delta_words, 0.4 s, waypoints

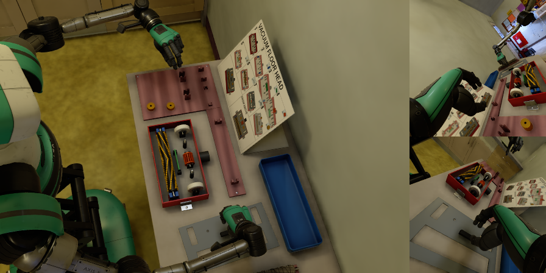R 147 1338 400, 0 100 1, -32 -1 95, 26, tips 15 26 124, 23 67 125, 7 67 125, -10 40 66, -22 39 60. L -42 1210 924, 41 75 -52, -44 66 60, 38, tips 15 -20 124, 24 -73 125, 6 -73 125, -10 -40 66, -21 -39 60. Base. Camera 2171, 5 88 47, 100 -5 0

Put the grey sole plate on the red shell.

R right 2 down 54 near 4 cw 1 close 1t500500500i500500500m500499500r500500500l500500500 L right 0 tipaway 0 close 1t500500500i500500500m500500500r500500499l500500500 B500500500
